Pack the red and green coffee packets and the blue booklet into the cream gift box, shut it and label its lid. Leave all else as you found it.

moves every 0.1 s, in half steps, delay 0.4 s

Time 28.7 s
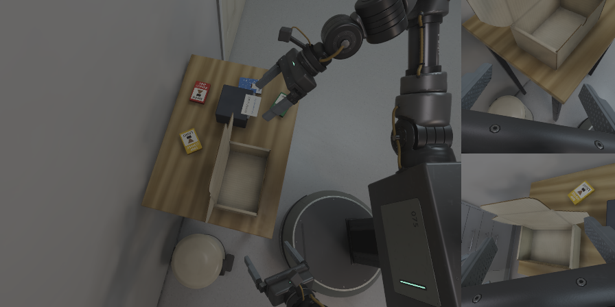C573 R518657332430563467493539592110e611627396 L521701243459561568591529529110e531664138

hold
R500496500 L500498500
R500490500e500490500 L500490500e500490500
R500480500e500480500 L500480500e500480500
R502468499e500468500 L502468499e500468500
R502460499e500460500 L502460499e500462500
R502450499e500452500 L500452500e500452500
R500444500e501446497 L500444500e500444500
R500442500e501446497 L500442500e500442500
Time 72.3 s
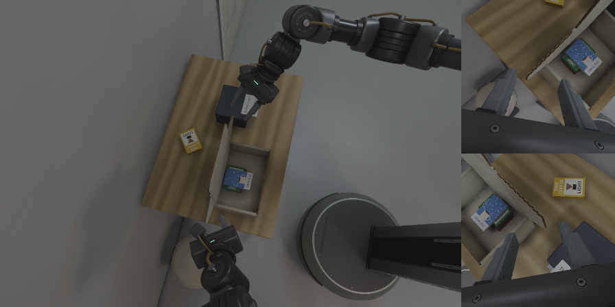C573 R505696344449574457436500577052e600650368 L484692262478581555593500536052e533630173

R473540480502500499493 L487542530499500498494
R473540477502502499500 L489542528499498498500
R482534476500504500477 L493536525500496500481
R493524478500510500500 L503526518501490502500
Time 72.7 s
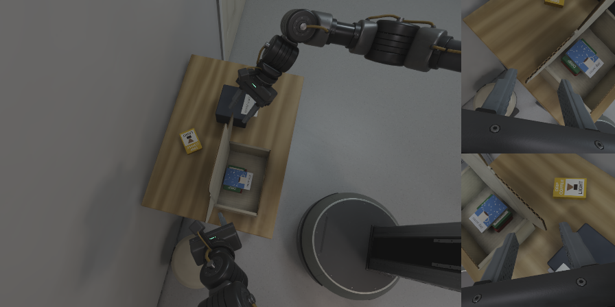C573 R503699342449574457436500576052e599650367 L483695264479581555593500536052e533631175

R505514484500516500490 L510514510501484502493
R514504485500524500500 L515504507500476500500
R518502484500530500496 L519502506500470500495
R517500483498534501500 L520500507500466500496
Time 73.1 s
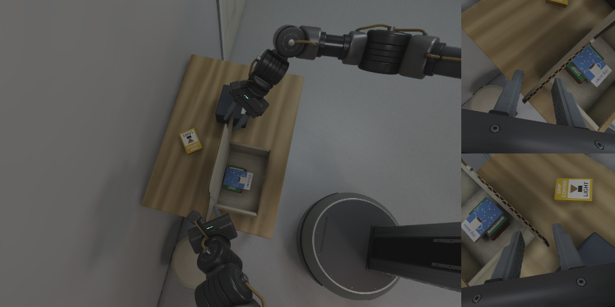C573 R498707338448574458437500578030e595651361 L481703270478581554593500538033e533634184

R516500481498534501497e542552489 L519500509501464502497
R515500479498534501500 L518500511500466500500
R515500479500534500497 L517500510500464500496
R512500479500534500500 L517498510502464499500
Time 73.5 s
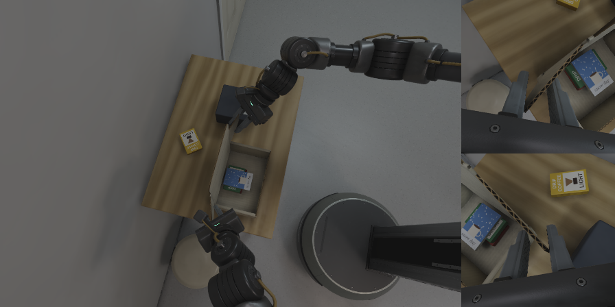C573 R501708336442575468452500588023e601659362 L484704270469581549585500553025e534638183

R510498480498534501497 L517500510500464500497
R509498478498536501500 L514498512500466500500
R507500480500536500497 L512498513500464500496
R503500478500536500500 L512498513501464502500
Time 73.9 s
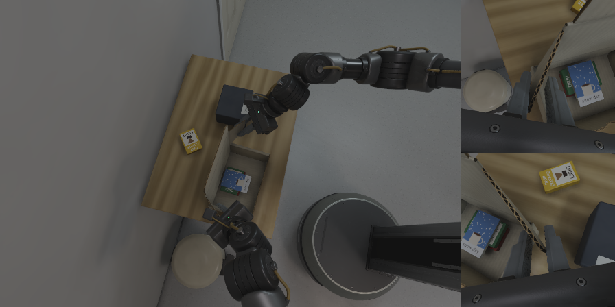C573 R504708332436575483474500596018e608668359 L487705272458581540569500572019e535641184

R502500479500534500497 L510500513500464500497
R502500479500534500500 L508500514500464500500
R500498480500534500500 L508498514500464500500
R500498483500530500500 L507500512498470501500
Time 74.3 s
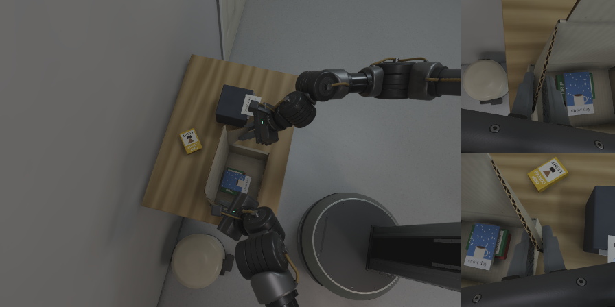C573 R506708329433575498498500600012e611674355 L490705274449581529550499587012e537644190

R498498484500524500500 L506498511498476501500
R498498491501514502500 L502498506500486500500
L502498503500494500503
L500500500500498500503
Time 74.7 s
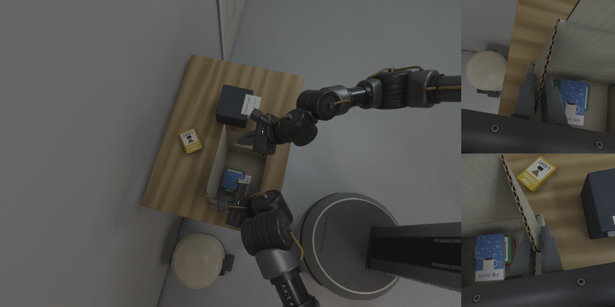C573 R506708325435575514521500598008e610676349 L491705277444581517528499596009e539646200

L500500500500500500496
hold
hold
hold
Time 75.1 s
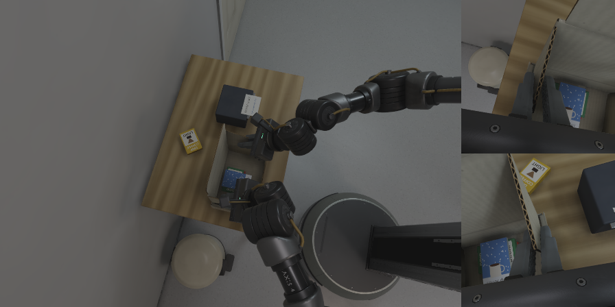C573 R505708323436574520529500596008e608676347 L492705278443581512520500598012e540646206

R500500500500500500497 L500500500500500500497
hold
hold
hold
R502500499501500504500 L503500500501500504500
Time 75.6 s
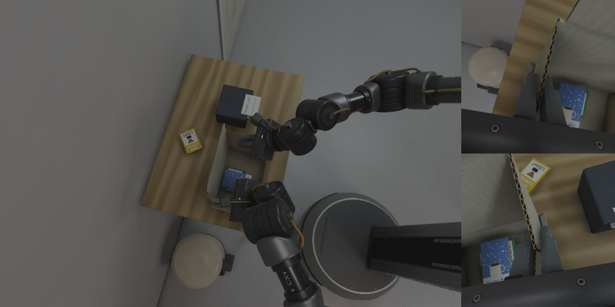C573 R506708323436574519529500596008e608676347 L492705278443581512520500598006e540646206

R502502496503500510500 L506504498503500510500
R505506494506500518500 L509506496504500519500
R508510491505500524500e506470552 L512508493506502525500
R511512492507498527500e501464552 L516512495507502530500
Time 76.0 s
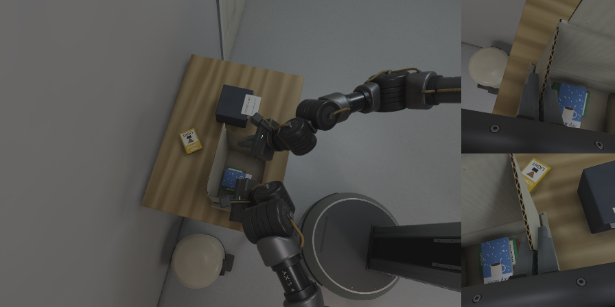C573 R506708323436574519529500596003e608676347 L492705278443581512520500598002e540646206

R512514493509498528500 L515512497508502531500
R511514494509496528500 L513514498508502531500
R509516496507496527500 L513514498507504530500
R508516497507496527500 L513516498507504530500
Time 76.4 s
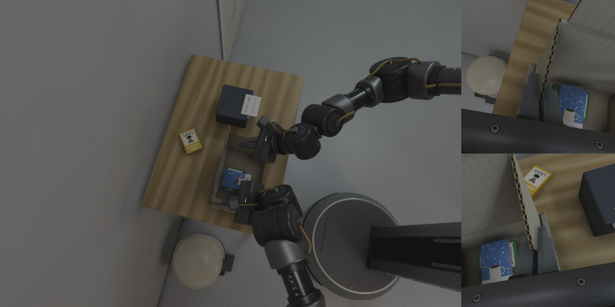C573 R506709323428566522530501596003e609672355 L493706277434574514520500598002e541649201

R508516497509498528500 L513516498507502530500
R505516496509498526500 L510516497506502528500
R503514498507498522500 L508514497505502524500
R503508498505500514500 L504510499503502518518
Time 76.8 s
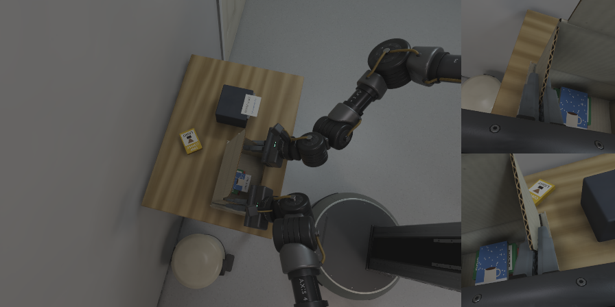C573 R509712322416549524528501596003e606665361 L496708276420558518521499598002e539646197

R500504497502500506500
hold
R499500498
hold
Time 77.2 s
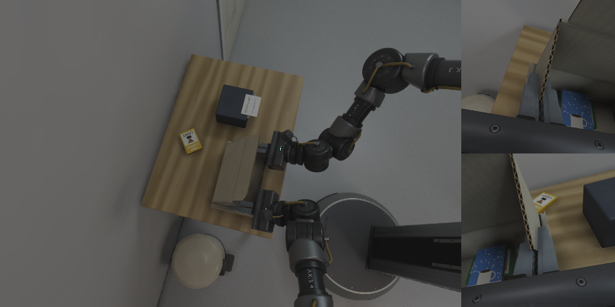C573 R510715322408531525526501596003e604667356 L498711275411541521522499597002e537640204

hold
L512492496
L528486491500500497500
L549478486500502493500
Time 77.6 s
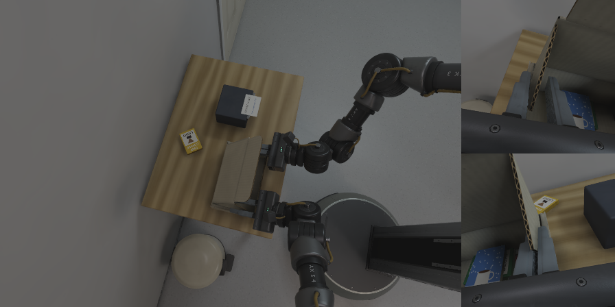C573 R510716322407528525526501597003e604668355 L498712275410538522523499597020e538639207

L563474481497500490500
L566472471496500488500
L557472463497500485500
L534476448497502485500
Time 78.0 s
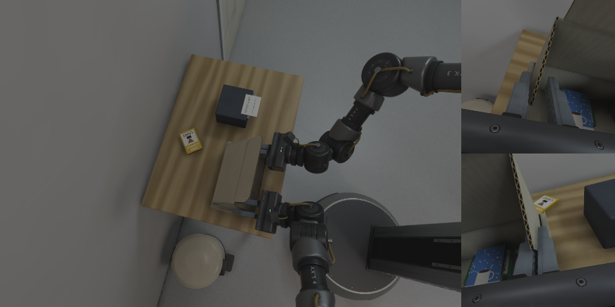C573 R510716322407528525526501597003e604668355 L501711275410538522523499597020e537639205

L512480439493504488500
L492470446490514493500
L484458462485524496500
L476446481483530500500
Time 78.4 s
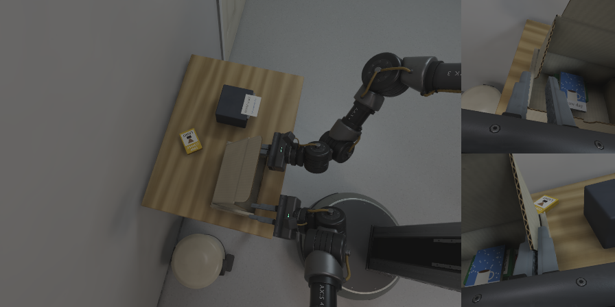C573 R510716322407528525526501597003e604668355 L514705269414547521523499597020e538646193

L474442492481532501500
L470440500482534503500
L470438503482536503500
L468436507482536503500
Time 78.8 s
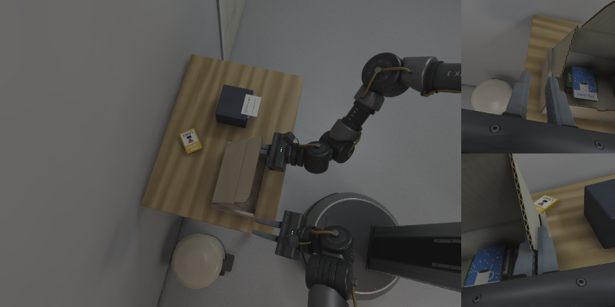C573 R510716322407528525526501597003e604668355 L514699259419553525532504595020e539647175

L469440508481534501500e488470497
L467440509480534503500
L468442511480534503540
L468444514481534501500
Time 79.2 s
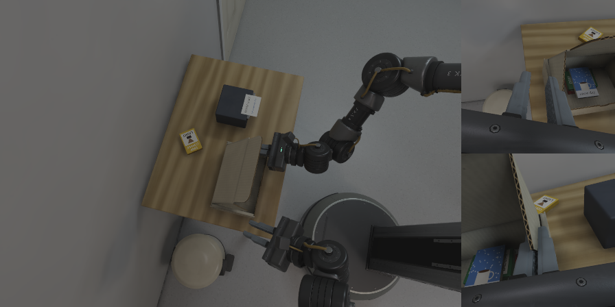C573 R510716322407528525526501597003e604668355 L508687258426556537553516583020e541648165

L467442517481534501500
L468444521481534501500
L471448529482534503500
L473460540481536501500
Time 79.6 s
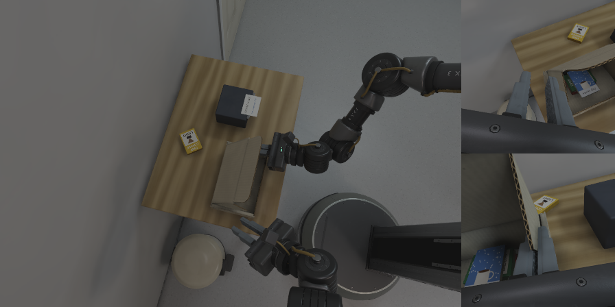C573 R510716322407528525526501597003e604668354 L502675260435561546571528565020e537640164

L481474551481534501500
L490494560481534501500
L498512564482534503500
L505526564482536503500
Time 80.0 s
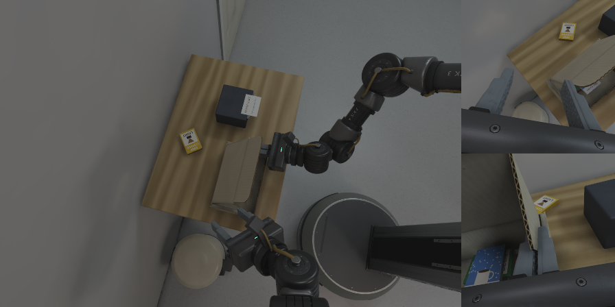C573 R510716322407528525526501597003e604668354 L495664264446566552583536542060e533628167

L512534560482536503500
L520538557481534501500
L522538553481532501500
L522532543484528502500
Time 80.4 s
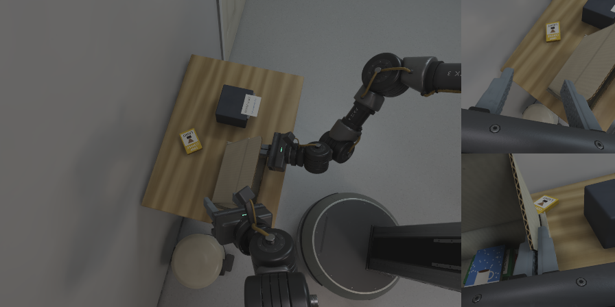C573 R510716322407528525526501597003e604668354 L493662275458573554590541516060e530621178

L517524530490520503500
L510512513494510502500
hold
hold
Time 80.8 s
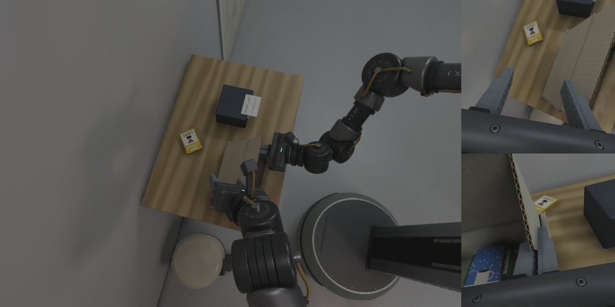C573 R510716322407528525526501597003e604668354 L496669287470579553590542488060e530620191

hold
hold
L512508506
L524514512
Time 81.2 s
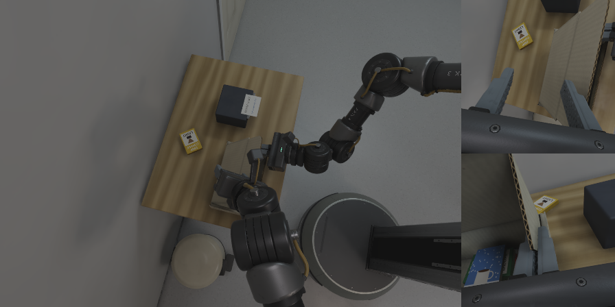C573 R510716322407528525526501597003e604668354 L498672291474582551588542478060e531619196

L537524513499502496500
L539528506500500493500
L537536500497500490500
L532542496496500488500
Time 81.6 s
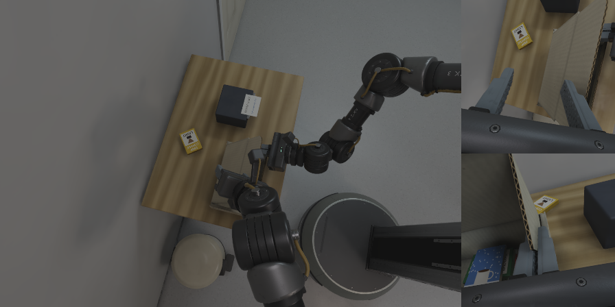C573 R510716322407528525526501597003e604668354 L499673292474582551588542478060e531619196

L525550497498500487500
L516554498498500487500
L504554499496500488500
L494552502496500488500
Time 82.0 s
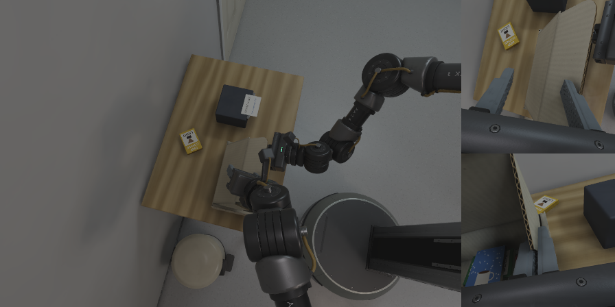C573 R510716322407527525526501597003e604668354 L506679293478583551590538477060e531623197

L488548504497500490500
L484542505498500487487
L482536506496500481500
L484532505495500479473
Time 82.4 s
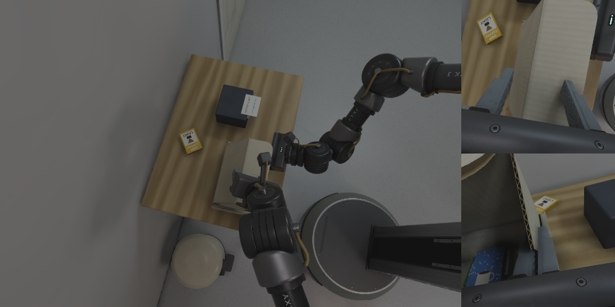C573 R510716322407527525526501596003e604668354 L509688292486586549593529476060e532627199

L485522506
L488524504500500503488
L490524503505500516500
L491524502507500522497
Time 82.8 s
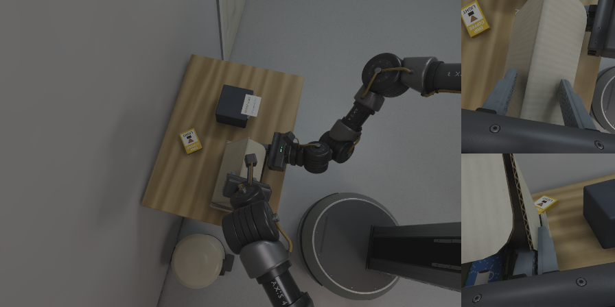C573 R510716322407528525527501596003e604668354 L506696293496589546595517475045e534629204

R499498496 L493518500503498515500
hold
L498514501498500501500
hold
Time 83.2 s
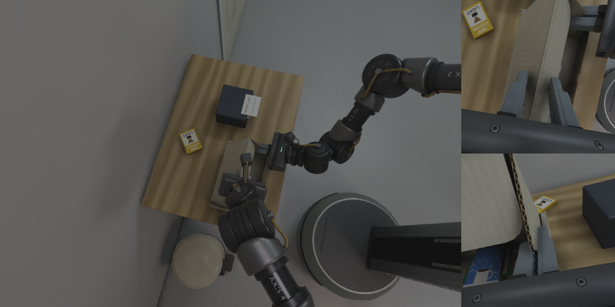C573 R510716322407527526527501596003e604668354 L504697294492587548594522476025e534629207

hold
R500498497500498500517 L500506500
L502502499
R508494494 L500500500
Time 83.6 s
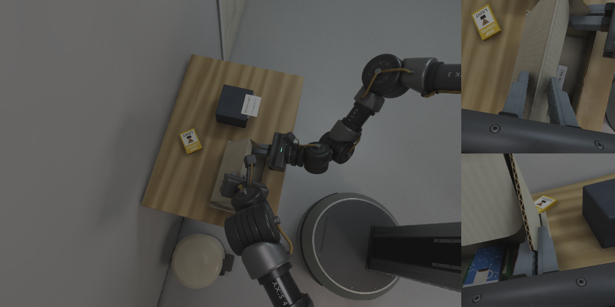C573 R510716322407528526527501596003e604668354 L503698294487586549593527476025e534631203

R522492493500502500500
R543488488
R557486483497504500500
R564484490e526524498
R563484498500502500500e544536502
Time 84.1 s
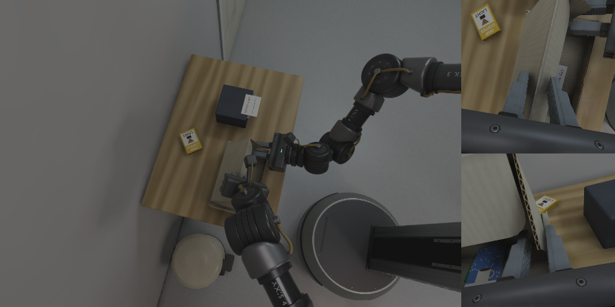C573 R511715322407528525526501596020e604668354 L503698294487587548593527476025e534631203

R554486520e555532517
R543490535e554518530
R531494539e545508531 L502506499502502506500
R520496530e535504524 L504514499502502513500
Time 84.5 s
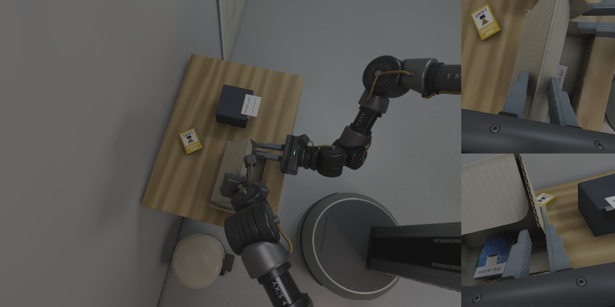C573 R521712319408528527528502596020e606670354 L503698294488587548593527476025e534631203

R509498516 L508524497505504521500
L509530496506504525500
L511532494507504527500
L514532495507502527500
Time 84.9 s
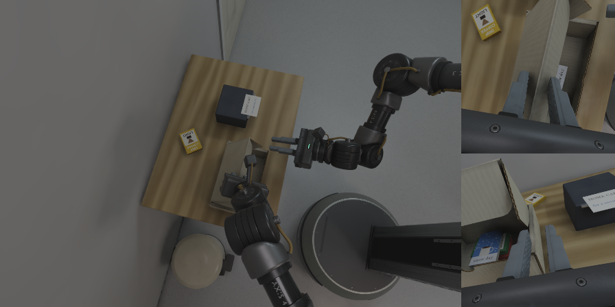C573 R530710324408528527528501596020e616674359 L503698294487586549593528476024e534631203

L515528497507500527500
L515526497507500527500
L515526497508500524500
L512524496505500521503
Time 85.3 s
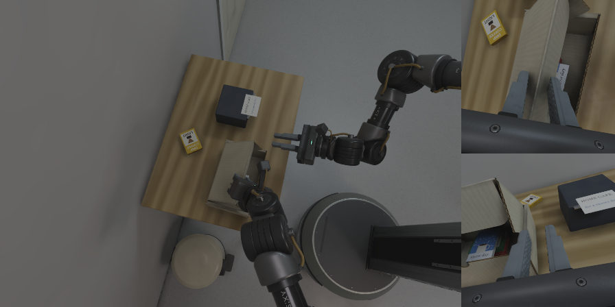C573 R531710326408528527529501596020e619674361 L505702293474581553586544475025e535637196

L511524494503500515500
L511526494502500509505
L509524496
L504518499501500502500
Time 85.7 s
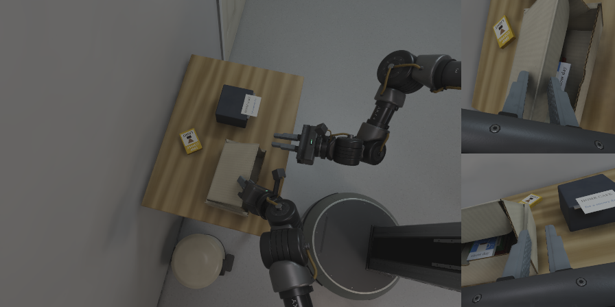C573 R531710326408528527529501596020e619675361 L508706292460572557576560478025e537644189

L502512499
hold
hold
hold
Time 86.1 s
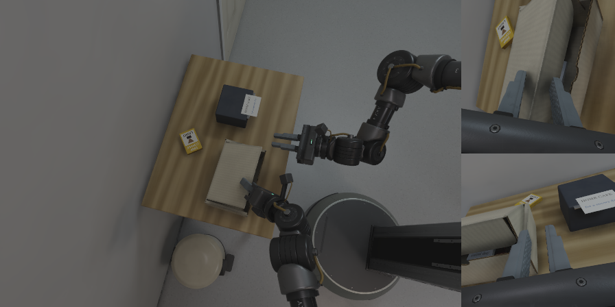C573 R531710326408528527529501596020e619675361 L510711292455567558572567479031e539648187

L502504499497500492510
L506504498495500486528
L508506497495502479500
L509506498494502475536
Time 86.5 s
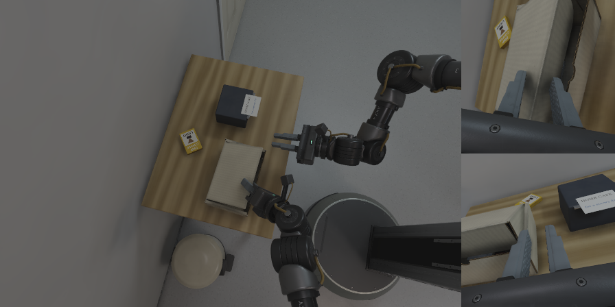C573 R531710326408528527529501596020e619675361 L511712292454567559571567479031e539649187

L506504498493502478500
L506502498494502482500
hold
L502500499
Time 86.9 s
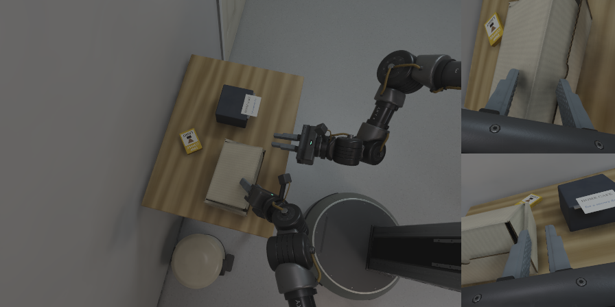C573 R531710326408528527529501596020e619675361 L512713291462573557577559476055e539648188

L504508499
L506516498
L509524496
L508526497e510522497
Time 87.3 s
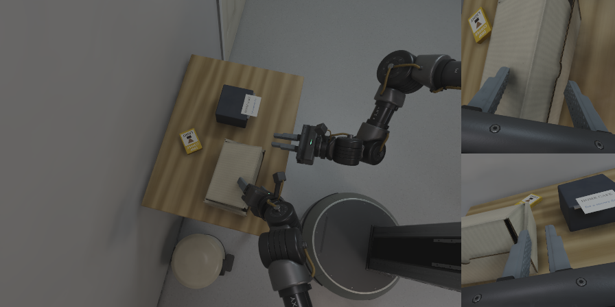C573 R531710326408528527529501596020e619675361 L513713291470578555583550474070e538646190

L508530497
L506528498
L503526498
L503522498
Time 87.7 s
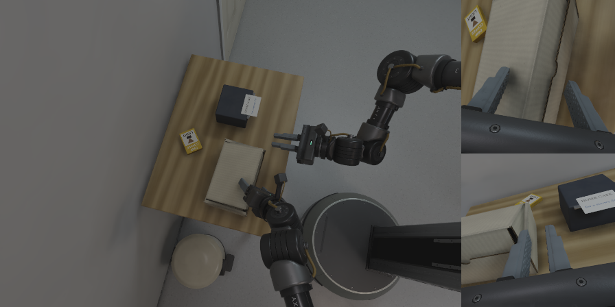C573 R531710326408528527529501596020e619675361 L514716290470578555582550474070e538647190

L502520499
L502518499499500498500
L500514500
L500510500
